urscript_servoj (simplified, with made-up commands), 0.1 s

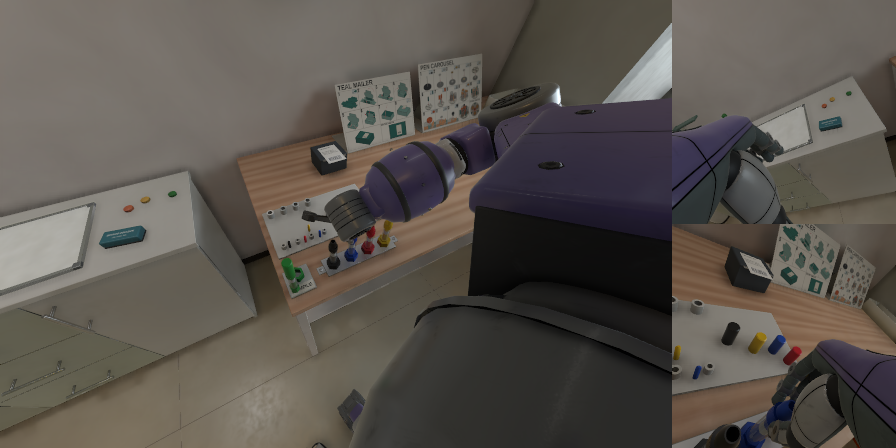R joints 85 74 -105 134 32 -95 137, 325 -339 101, 1 1 -100, 41 -91 0, 15, tips 15 32 124, 24 62 125, 5 62 125, -10 43 56. L joints 95 60 -38 117 73 -106 44, 446 265 445, 0 0 -100, -100 0 0, 96, tips 15 12 123, 21 -106 124, 4 -106 125, -13 -107 122. Torso joints 497. Base. Head -45 50. Camera 102 -54 578, 45 -45 -77, -71 -71 0
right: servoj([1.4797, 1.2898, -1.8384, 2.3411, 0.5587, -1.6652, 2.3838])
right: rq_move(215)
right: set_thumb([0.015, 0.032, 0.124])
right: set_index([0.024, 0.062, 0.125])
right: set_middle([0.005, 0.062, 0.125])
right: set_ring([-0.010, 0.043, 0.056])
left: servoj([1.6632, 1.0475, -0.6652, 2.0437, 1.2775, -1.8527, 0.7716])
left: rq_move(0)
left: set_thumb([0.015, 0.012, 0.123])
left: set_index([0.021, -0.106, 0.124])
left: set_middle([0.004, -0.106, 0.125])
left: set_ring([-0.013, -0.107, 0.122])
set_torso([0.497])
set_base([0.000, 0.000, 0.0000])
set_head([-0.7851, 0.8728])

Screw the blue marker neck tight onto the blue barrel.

right: servoj([1.5004, 1.1581, -1.7744, 2.2052, 0.8712, -1.8406, 2.7547])
right: rq_move(254)
right: set_thumb([0.019, 0.061, 0.111])
right: set_index([0.021, 0.047, 0.120])
right: set_middle([0.005, 0.047, 0.118])
left: servoj([1.6672, 1.0470, -0.6633, 2.0435, 1.2791, -1.8548, 0.7720])
